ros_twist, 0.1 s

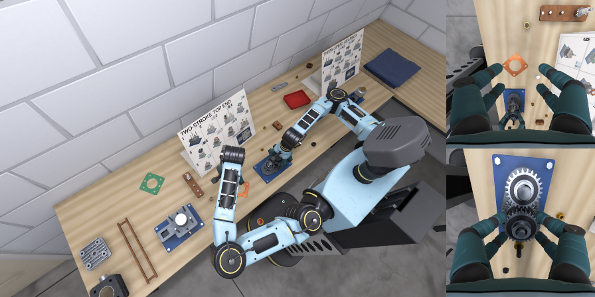R 321 -1 95, 1 -1 -100, 100 7 1, 41, tips 19 -27 130, 19 30 131, -19 32 131, -19 -30 131. L 359 303 220, 0 0 -100, 100 -1 0, 53, tips 19 35 131, 19 -35 131, -19 -35 131, -19 35 131. Base. Camera 159 538 1068, 34 -31 -88, -61 -79 4

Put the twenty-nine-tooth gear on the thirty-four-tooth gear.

right_twist: {linear: {x: 0.001, y: 0.000, z: -0.031}, angular: {x: 0.00, y: 0.00, z: 0.00}}
right_gripper: {position: 0.026}
right_thumb: {thumb_x: 0.000, thumb_y: 0.000, thumb_z: 0.000}
right_index: {index_x: 0.000, index_y: 0.000, index_z: 0.000}
right_middle: {middle_x: 0.000, middle_y: 0.000, middle_z: 0.000}
right_ring: {ring_x: 0.000, ring_y: 0.000, ring_z: 0.000}
left_twist: {linear: {x: 0.000, y: 0.000, z: 0.000}, angular: {x: 0.00, y: 0.00, z: 0.00}}
left_gripper: {position: 0.053}
left_thumb: {thumb_x: 0.000, thumb_y: 0.000, thumb_z: 0.000}
left_index: {index_x: 0.000, index_y: 0.000, index_z: 0.000}
left_middle: {middle_x: 0.000, middle_y: 0.000, middle_z: 0.000}
left_ring: {ring_x: 0.000, ring_y: 0.000, ring_z: 0.000}
cmd_vel: {linear: {x: 0.000, y: 0.000}, angular: {z: 0.00}}
